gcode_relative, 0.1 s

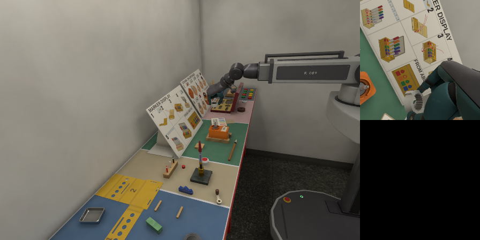R 677 -75 997, 7 -37 -93, 99 15 2, 16, tips 13 19 122, 16 69 123, 7 32 70, -8 28 65, -17 31 57. Base. Camera 495 977 1413, 32 -84 -43, -95 -31 -9

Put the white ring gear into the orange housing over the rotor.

G91 G1 X-0.5 Y-0.2 Z0.3 A0.0 B0.0 C0.0 S1.3
M100 (base) -2.0 14.4 0.0
